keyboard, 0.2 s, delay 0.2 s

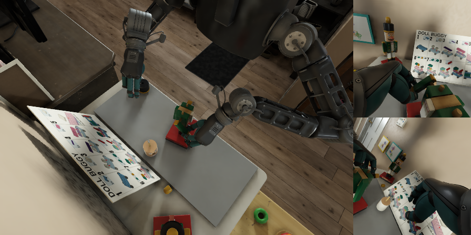R -133 583 419, -12 94 -32, -10 -33 -94, 27, tips 15 26 124, 23 67 126, 6 68 125, -10 41 66. L 50 673 296, -57 78 25, 36 -3 93, 13, tips 14 -30 124, 25 -57 126, 6 -59 125, -10 -43 55. Base. Camera 817, 1 88 48, 100 -2 0

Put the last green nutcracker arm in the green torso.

R> x1 L> d2 w4 x13
